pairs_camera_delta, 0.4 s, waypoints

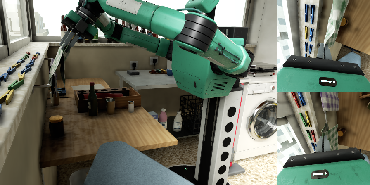R -336 -215 953, -57 82 4, 75 50 43, 3. L -261 -158 765, -57 82 4, 75 50 44, 3. Camera 450, 3 -96 -28

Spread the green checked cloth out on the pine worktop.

R: position x=+33 y=-47 z=-3 rotation rx=+0.1 ry=+0.0 rz=+0.0 grip=+2 | L: position x=+32 y=-46 z=-3 rotation rx=+0.2 ry=+0.1 rz=-0.4 grip=+2
